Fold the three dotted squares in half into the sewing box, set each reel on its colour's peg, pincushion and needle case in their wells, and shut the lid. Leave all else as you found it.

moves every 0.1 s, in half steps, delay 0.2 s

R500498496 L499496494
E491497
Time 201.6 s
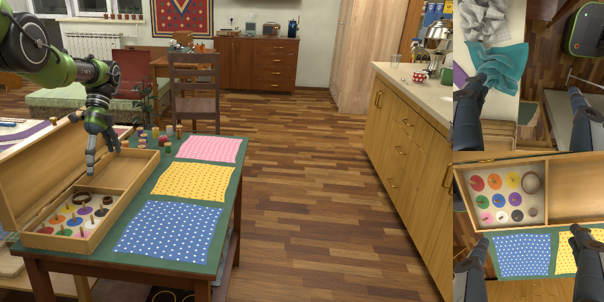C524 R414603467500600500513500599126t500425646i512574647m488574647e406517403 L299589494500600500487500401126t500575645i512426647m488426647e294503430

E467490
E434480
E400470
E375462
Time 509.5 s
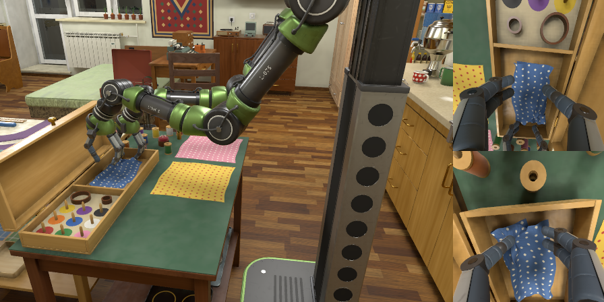C524 R409638546496600500599504487043t500469646i512529647m488530647e514576552 L404619498500600500401500514045t500531646i512469647m488469647e502575466

R502520500
R502514500t500501500m500499500
Rt500505499i500496500m500496499
Rt500512497i500491498m500490498
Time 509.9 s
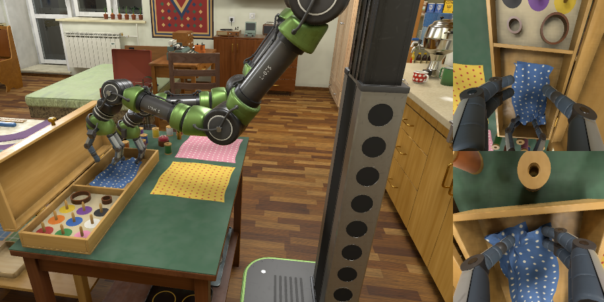C524 R408642546496600500599504486043t500469646i512529647m488530647e514575552 L404619498500600500401500514045t500531646i512469647m488469647e502575466

Rt500522492i500483495m500482495
Rt500531486i500475491m500475491
R504498499t500526488i500478492m500478492
Rt500516493i500484495m500484495
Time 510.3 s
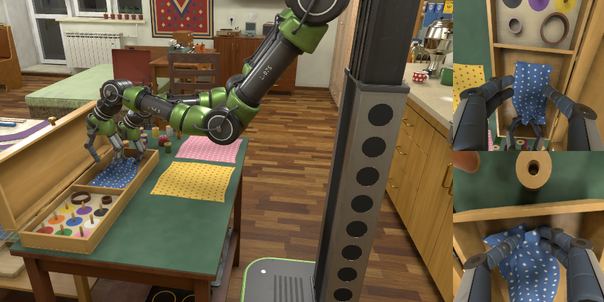C524 R408643546496600500599504486015t500485641i512518644m488517644e514575552 L404619498500600500401500514045t500531646i512469647m488469647e502575466

R506498499500500498500t500508498i500492499m500490498 L504498499
Rt500505500i500495500m500492499
Rt500503501i500497500m500495499
Rt500500502i500499501m500497500
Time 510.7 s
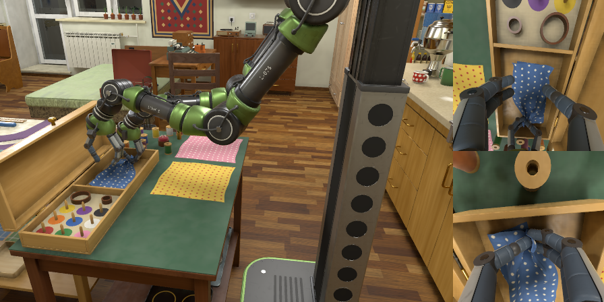C524 R409643546497600500599503486000t500496638i512507642m488509642e514575552 L404619498500600500401500514045t500531646i512469647m488469647e502575466

Rt500497503i500501501m500499501
Rt500496503i500502501m500500501
R502492500t500496503i500502502m500501501
R502484500t500496502i500503502m500502501
R502472500t500496502
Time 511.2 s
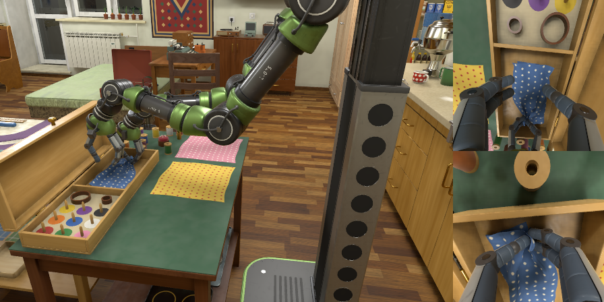C524 R409643546497600500599503486000t500493642i512509644m488509644e514575552 L404619498500600500401500514045t500531646i512469647m488469647e502575466

R502462500m500502501
R502456500500500498500t500497501i500502501m500503501
R504452499t500495501i500505501m500505501
R508448501t500491501i500508501m500508501
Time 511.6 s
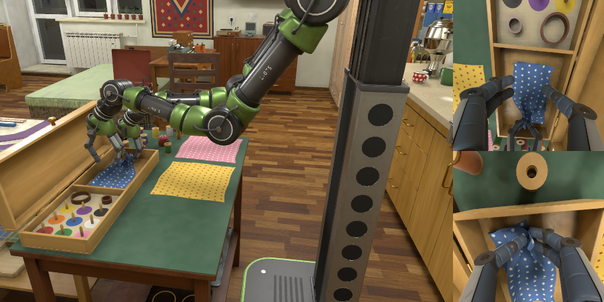C524 R409640546497600500599503486005t500489644i512511645m488511645e514576552 L404619498500600500401500514045t500531646i512469647m488469647e502575466

R514446500500500498500t500494501i500506501m500505501
R522442499t500492500i500508500m500508500
R528440498500500498500t500496500i500504500m500504500
R530446498500500498500t500493500i500506500m500507500
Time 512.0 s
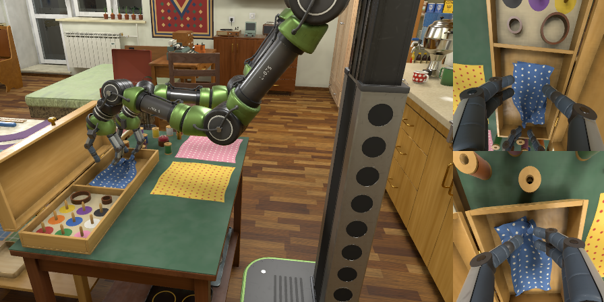C524 R410631546498600500599502486019t500481645i512518647m488518646e516576552 L404619498500600500401500514045t500531646i512469647m488469647e502575466

R528456500
R518472500500500498500t500497500
Ri500502500
hold
